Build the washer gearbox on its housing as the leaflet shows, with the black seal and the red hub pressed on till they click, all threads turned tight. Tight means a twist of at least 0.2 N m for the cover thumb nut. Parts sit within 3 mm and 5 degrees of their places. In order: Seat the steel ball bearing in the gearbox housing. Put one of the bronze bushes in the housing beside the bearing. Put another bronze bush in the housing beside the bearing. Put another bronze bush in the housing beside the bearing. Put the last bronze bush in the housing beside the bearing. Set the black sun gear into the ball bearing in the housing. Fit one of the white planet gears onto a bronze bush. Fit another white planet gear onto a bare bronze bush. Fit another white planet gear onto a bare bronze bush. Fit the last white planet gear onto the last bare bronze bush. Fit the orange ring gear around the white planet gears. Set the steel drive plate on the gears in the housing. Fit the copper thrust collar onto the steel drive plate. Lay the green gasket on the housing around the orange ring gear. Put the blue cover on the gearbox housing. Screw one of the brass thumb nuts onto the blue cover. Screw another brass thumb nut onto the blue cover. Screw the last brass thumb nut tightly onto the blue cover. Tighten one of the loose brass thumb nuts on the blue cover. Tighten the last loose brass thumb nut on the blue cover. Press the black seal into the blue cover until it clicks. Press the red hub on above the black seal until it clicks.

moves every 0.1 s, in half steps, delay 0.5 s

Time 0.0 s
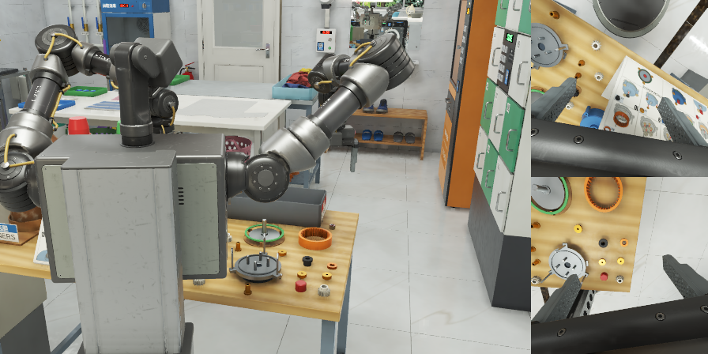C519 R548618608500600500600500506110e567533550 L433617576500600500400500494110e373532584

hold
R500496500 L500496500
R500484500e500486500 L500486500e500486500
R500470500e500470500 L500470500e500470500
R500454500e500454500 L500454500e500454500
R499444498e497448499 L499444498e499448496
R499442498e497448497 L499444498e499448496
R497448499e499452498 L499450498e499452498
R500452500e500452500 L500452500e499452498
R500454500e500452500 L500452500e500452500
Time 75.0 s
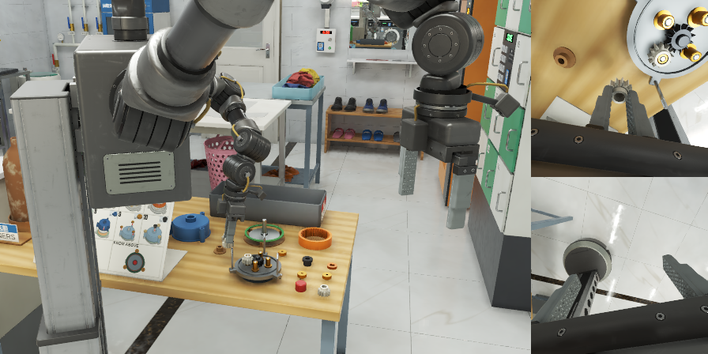C519 R555567416500600500526500403110e501482386 L476667597485599496528500404020e468569650

L506524500
hold
L500500500500500500500
hold
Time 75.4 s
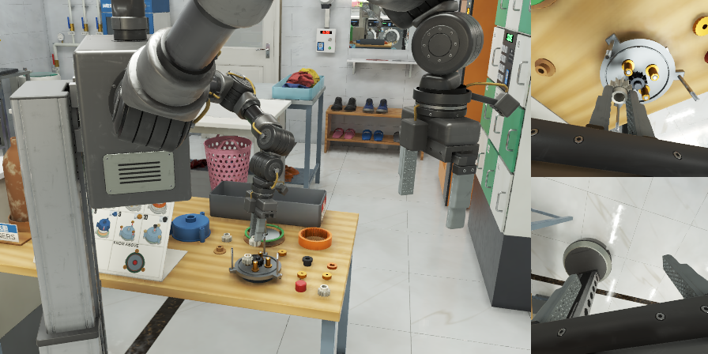C519 R555567416500600500526500403110e501482386 L495666595486599492551500414020e477567646

L500500500
L500502500
L498506501
L498508501498502501500
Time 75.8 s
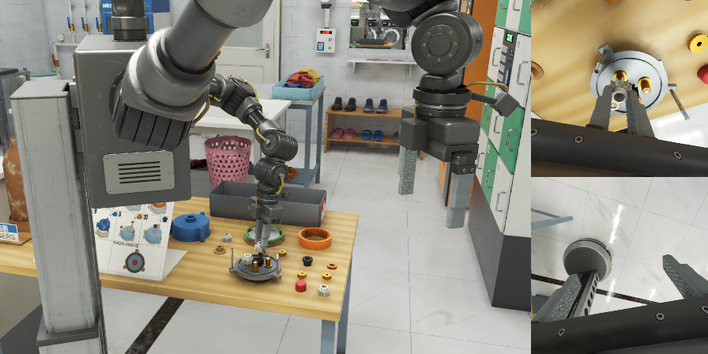C519 R555567416500600500526500403110e501482386 L497670594488599492555500417020e478570644

L498510501
L500512500
L500514500
L500514500
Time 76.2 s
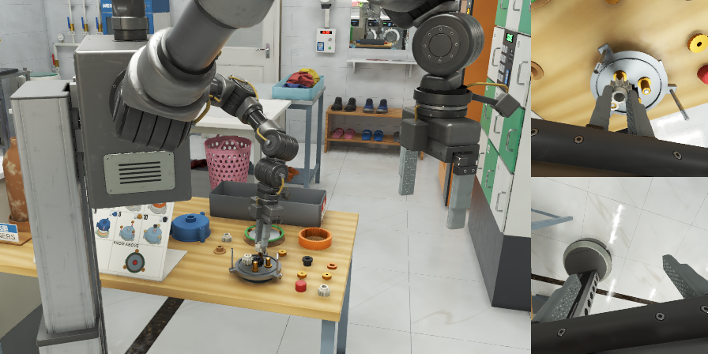C519 R555567416500600500526500403110e501482386 L497670594487599492556500417020e478570644

L500512500
L500512500
L500512500
L500512500
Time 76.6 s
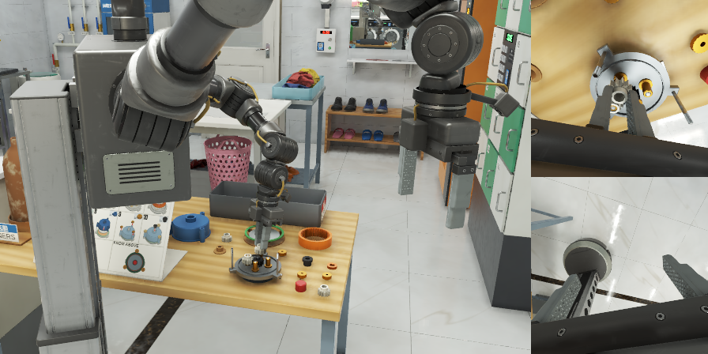C519 R555567416500600500526500403110e501482386 L497672594487599491555500416020e478571643

L500512500
L500512500
L498508501
Le504496499
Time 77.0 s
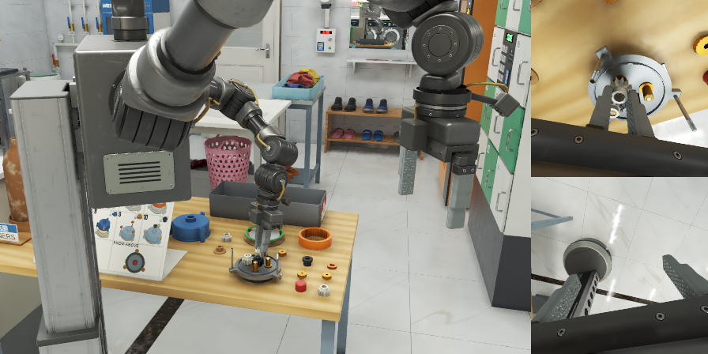C519 R555567416500600500526500403110e501482386 L497675594487599491555500416020e478573643

hold
hold
L500500500
L500500500500500500510
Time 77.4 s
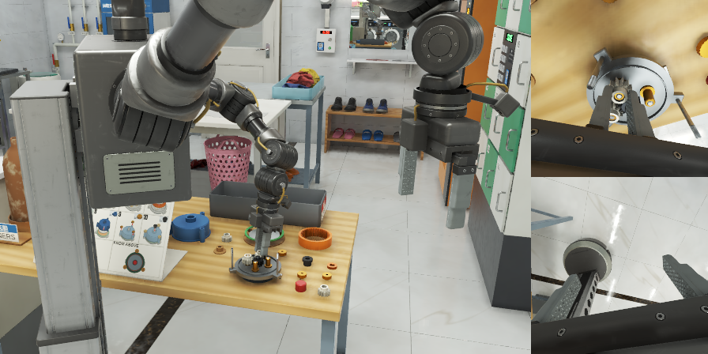C519 R555567416500600500526500403110e501482386 L497677594487599491555500416020e478574642

hold
hold
hold
hold
hold
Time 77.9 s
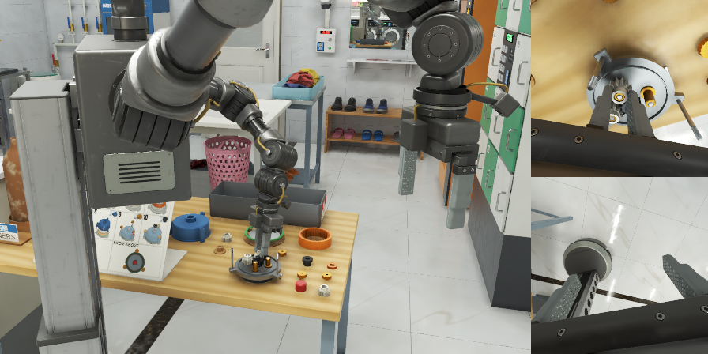C519 R555567416500600500526500403110e501482386 L497677594487599491555500416020e478574642

L500478500502500499500
L505452496501500497500
L523424483502502495500
L541416467504502494500
L568440447504502494500
L585478432504502494500
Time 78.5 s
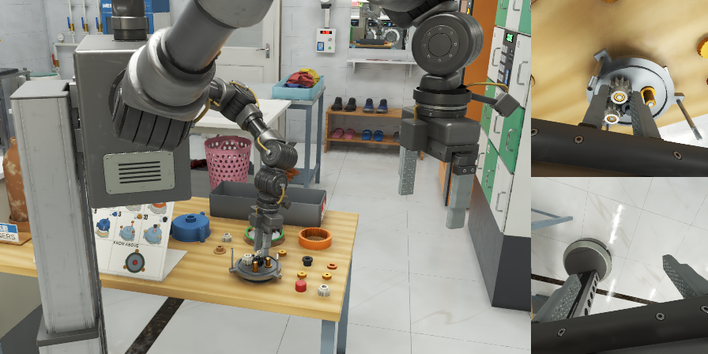C519 R555567416500600500526500403110e501482386 L497677594487599491555500416030e478574642

L595514424504502494500
L597532423506502493500
L591546425506502493500e566526398
L588550428505502492500e558526397
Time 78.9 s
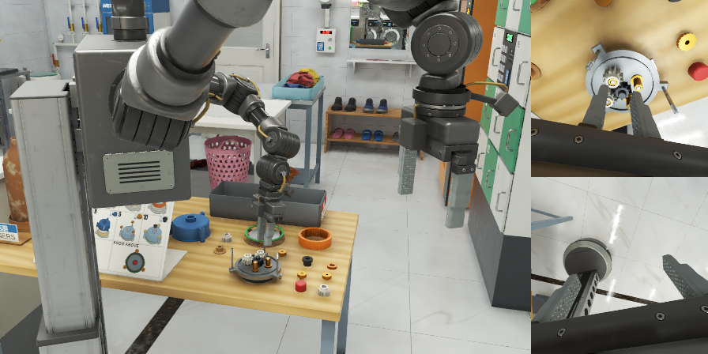C519 R554567416500600500526500403110e501482386 L501665592490599493554499416030e481567642

L587550429505502490500
L582548435504502492500
L564540448504502494500
L541530467502502495500
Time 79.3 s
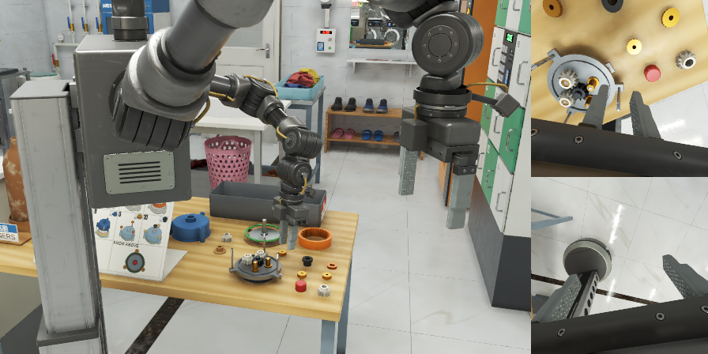C519 R555567416500600500526500403110e501482386 L518665578493600496553500415030e495568627

L518516487
hold
hold
L500500500
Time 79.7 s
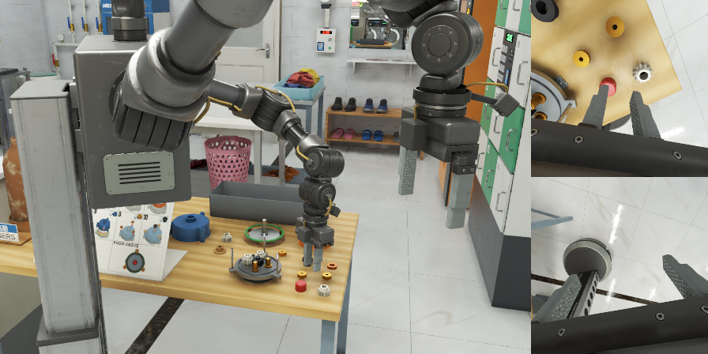C519 R555567416500600500526500403110e501482386 L534674565498600499552500415030e505574607

hold
L502510499500498500504
L505530502500496500500
L504542505
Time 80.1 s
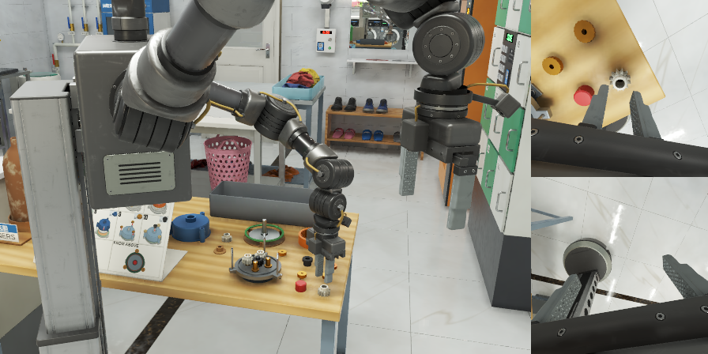C519 R555567416500600500526500403110e501482386 L540678560500600500551500414030e507576600

L501542504500498500500
L501526502
L500512500
hold
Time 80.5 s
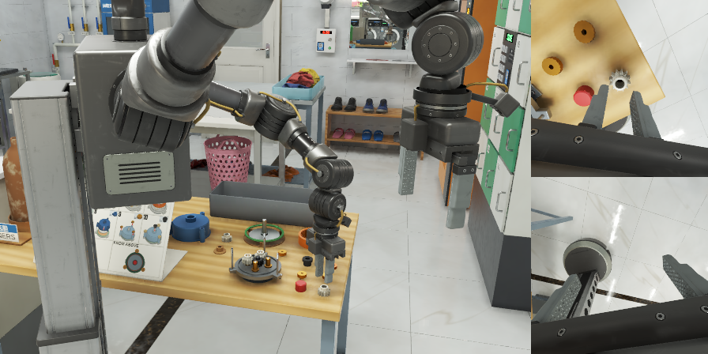C519 R555567416500600500526500403110e501482386 L540678560500600500552500414030e507576599

hold
L500500500
L500500500500500500466
hold
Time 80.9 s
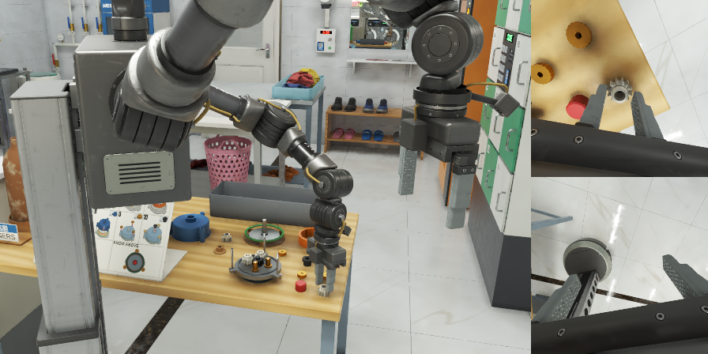C519 R555567416500600500526500403110e501482386 L540685561500600500553500415034e506581596

hold
hold
L498496501
L495480504
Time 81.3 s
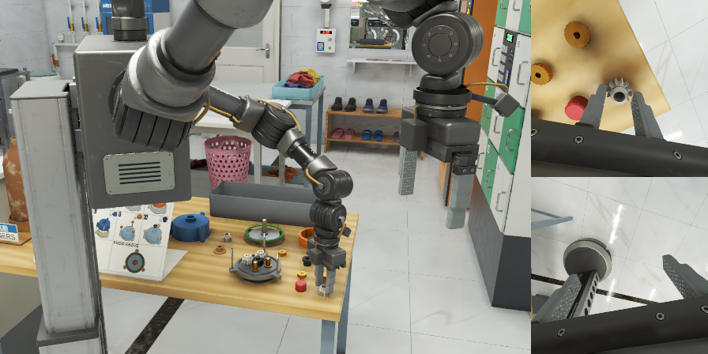C519 R555567416500600500526500403110e501482386 L541686561500600500553500415034e506581596

L488460509
L471440519
L450428532
L436424541
L431426545
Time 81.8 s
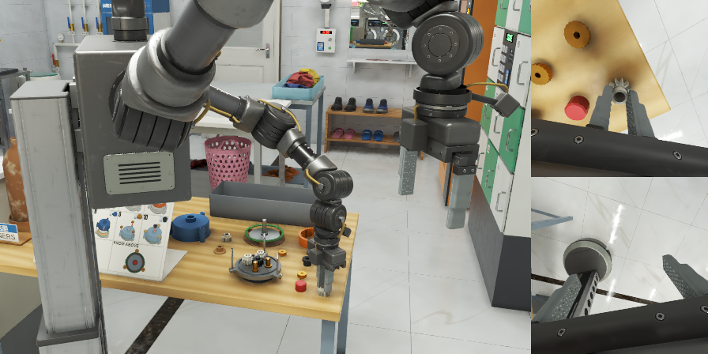C519 R555567416500600500526500403110e501482386 L540686560500600500553500415020e506581596

L428432546501502502500e474454578
L428434546
L422440548
L421450551e462458570
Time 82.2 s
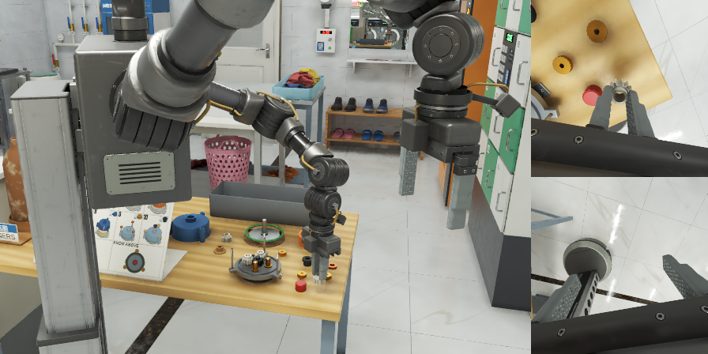C519 R555567416500600500526500403110e501482386 L536676564500600500553500415020e505575606

L419476552498502501500e460462564
L421508551e456484555
L439548538e456528538
L462572525e461558517
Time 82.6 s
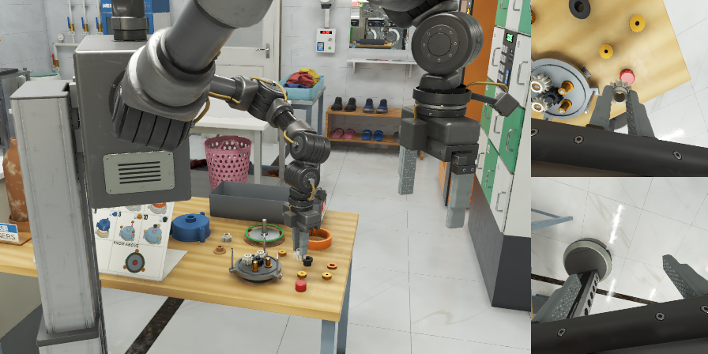C519 R555567416500600500526500403110e501482386 L523662572501600500552500415020e500567622

L483572511e474558504
L495550504e484540497
L500526500
hold
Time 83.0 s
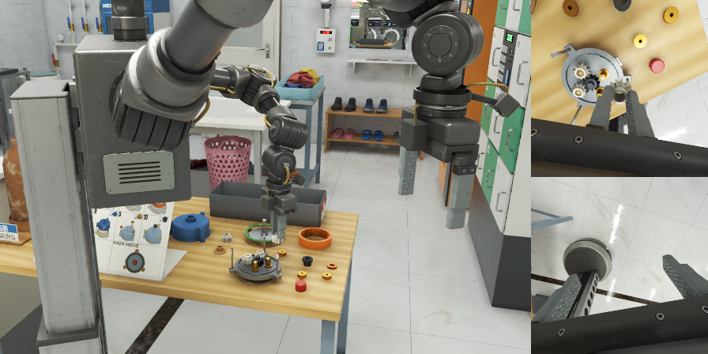C519 R555567416500600500526500403110e501482386 L508657582501600500552500414020e492561634

hold
hold
hold
L500502500
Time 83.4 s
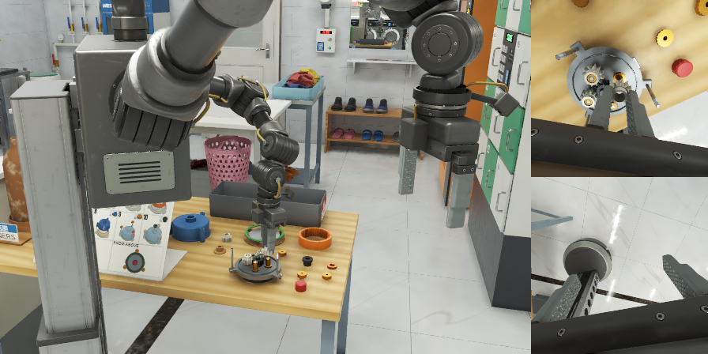C519 R555567416500600500526500403110e501482386 L503669585500600500552500414020e486570636

L500504500500502500500
L500508500
L500510500
L500512500
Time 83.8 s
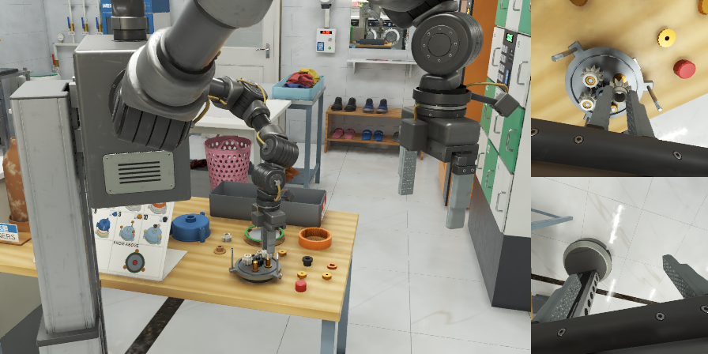C519 R555567416500600500526500403110e501482386 L503670585500600500552500414020e486571636

L500514500
L500514500
L500512500
L500512500
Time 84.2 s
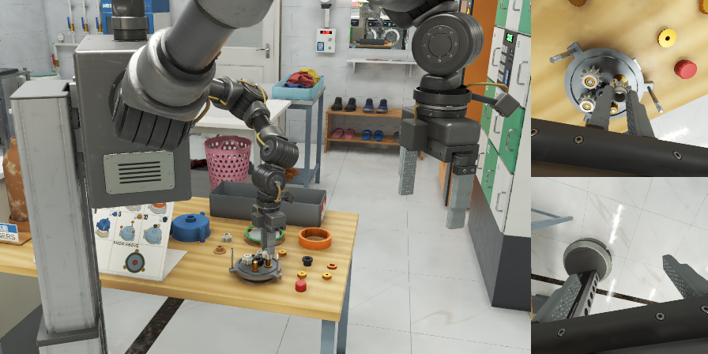C519 R555567416500600500526500403110e501482386 L503671585500600500551500414020e486571636

L500512500
L500512500
L500512500
L500512500
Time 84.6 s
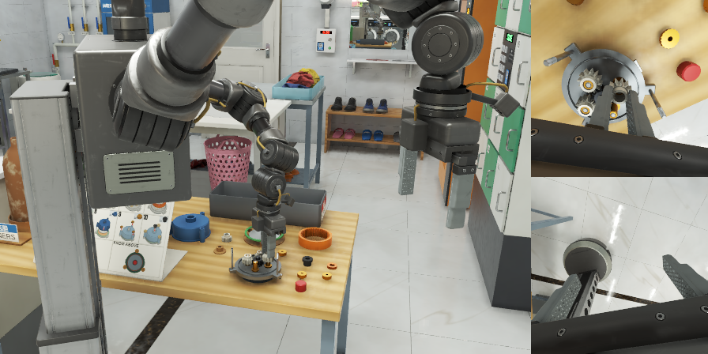C519 R555567416500600500526500403110e501482386 L503674585500600500551500414020e486573636

hold
hold
hold
L498502501500500500510
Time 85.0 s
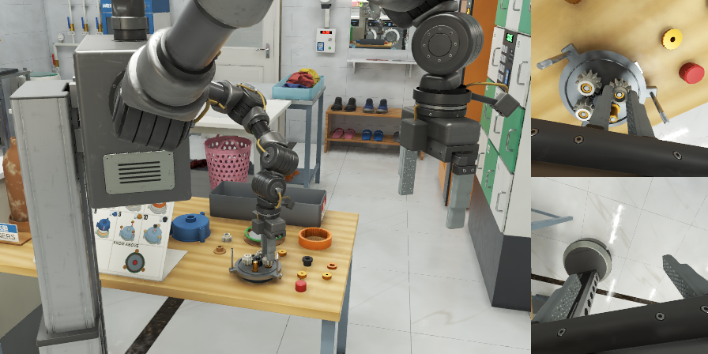C519 R555567416500600500526500403110e501482386 L503676585500600500551500414020e485575635

hold
hold
hold
L500500500
hold
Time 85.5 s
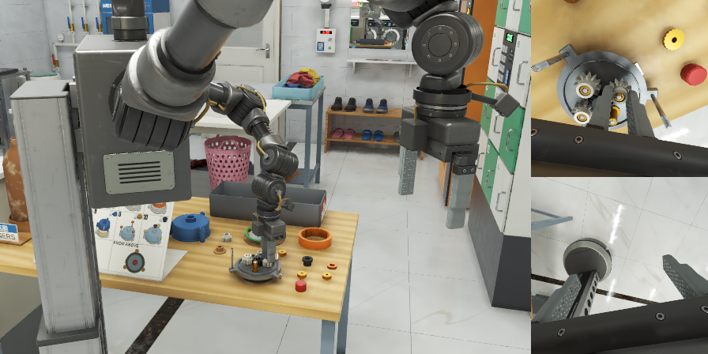C519 R555567416500600500526500403110e501482386 L503677585500600500551500414020e485576635

hold
L500478500
L496454506
L485432527
L467430553
L451452580
L442480595501500502500e418466571
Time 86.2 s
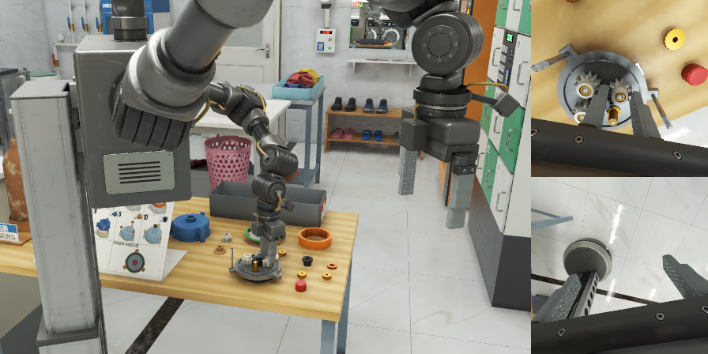C519 R555567416500600500526500403110e501482386 L503678585500600500551500414030e485576635

L439506600e408478567
L439518600e400486559
L439526600e394492553
L439530600e397488545
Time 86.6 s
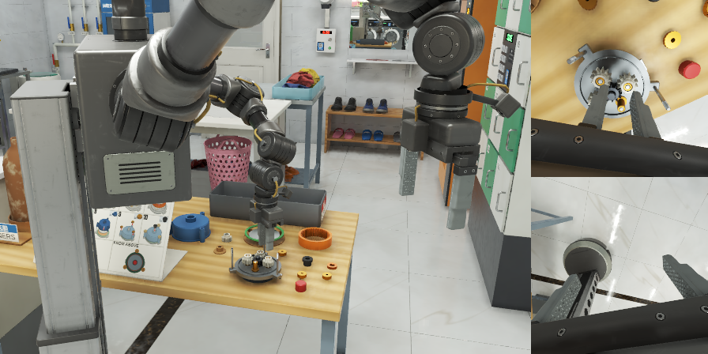C519 R555567416500600500526500403110e501482386 L500667590500600500551499414030e482569641

L440534597
L440534597
L443534594
L446532589502498499500
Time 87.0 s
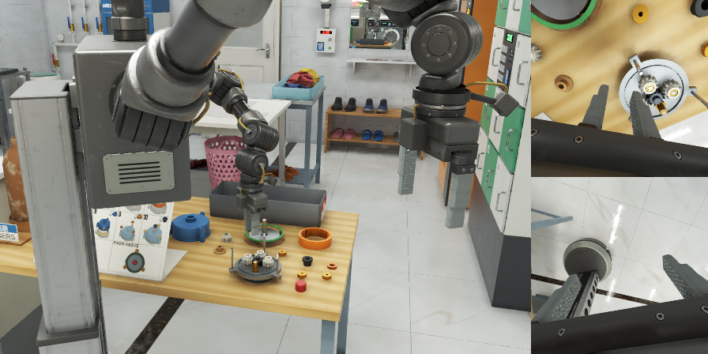C519 R555567416500600500526500403110e501482386 L489666608500600500551500414030e465564654

L460528569
L472520545
L487510522
hold
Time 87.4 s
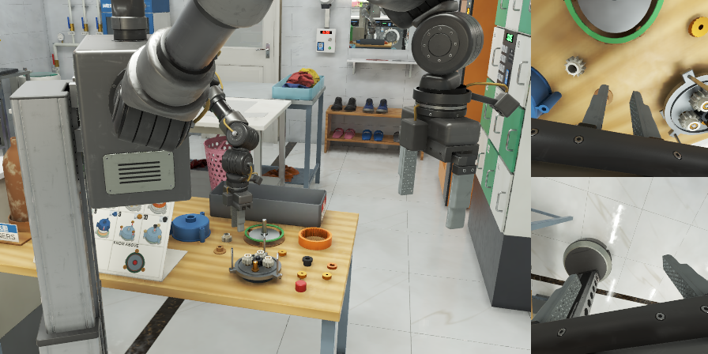C519 R555567416500600500526500403110e501482386 L478672627499600500551500414030e446562662

hold
hold
hold
L502520499500504500504
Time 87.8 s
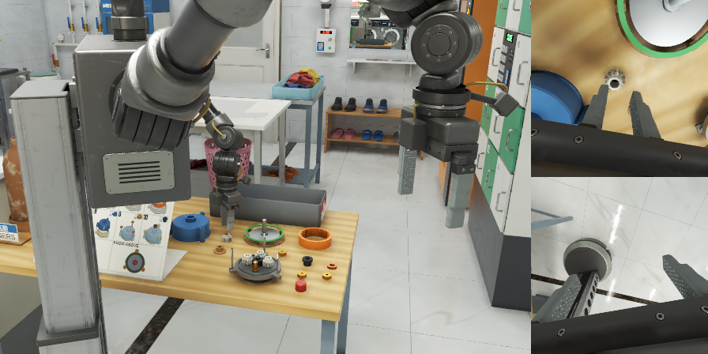C519 R554567416500600500526500403110e501482386 L469677641500600500551501414030e436561664

L502540499498508501500
L501546497498508501500
L500534500
L500518500
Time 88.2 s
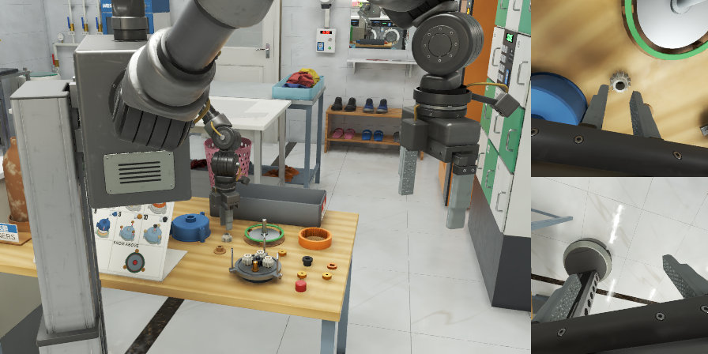C519 R555567416500600500526500403110e501482386 L469678642500600501551501414030e435561664

hold
hold
hold
hold
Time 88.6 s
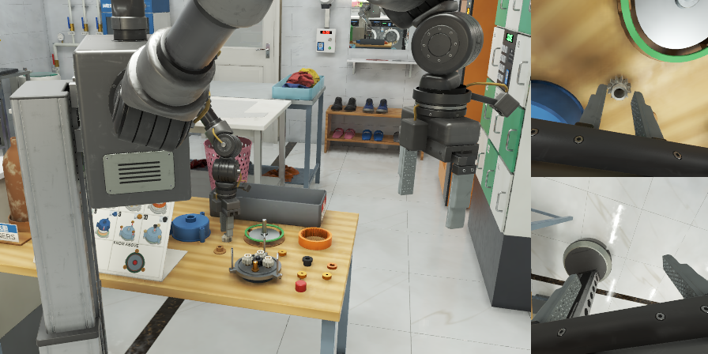C519 R555567416500600500526500403110e501482386 L469684641499600500548500412034e437565663

L500500500500500500466
hold
hold
hold
hold
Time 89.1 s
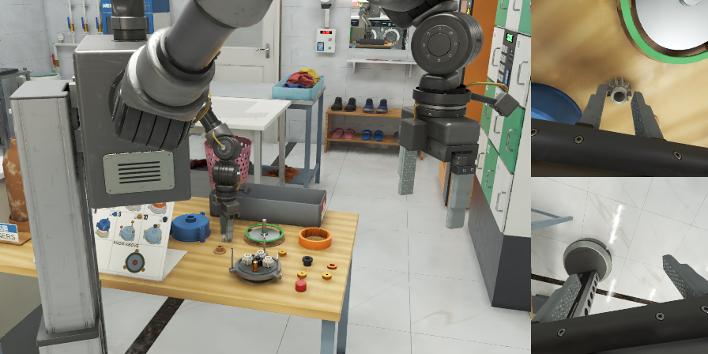C519 R555567416500600500526500403110e501482386 L469686641500600500548500412034e438566662

hold
L501488497
L502468495
L511446477
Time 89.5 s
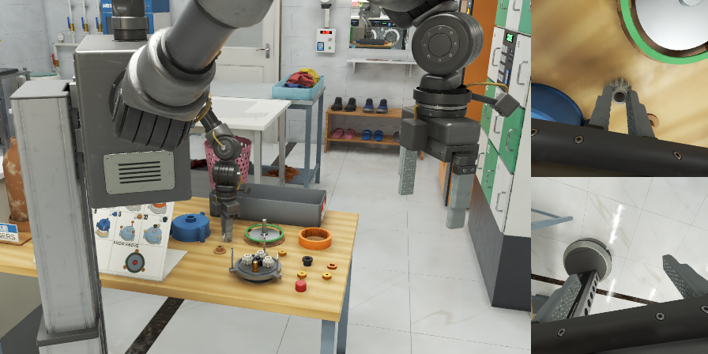C519 R555567416500600500526500403110e501482386 L469686641500600500548500412020e438566662

L520432450e511468507
L531434422500498500500
L539444404
L542460397
L545472391
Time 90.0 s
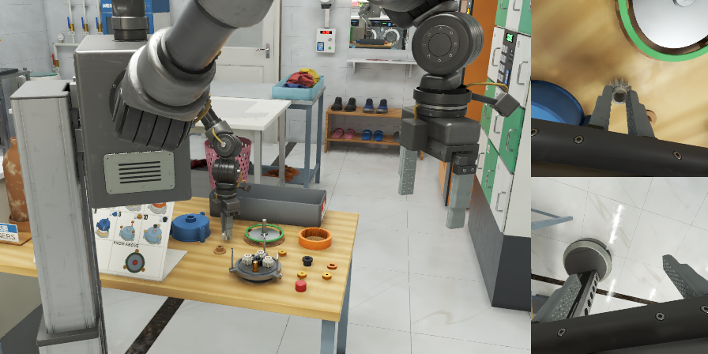C519 R555567416500600500526500403110e501482386 L469682641500600500548500412020e437565663

L544480389e607518462
L544484389500498500500
L544486389
L543490388
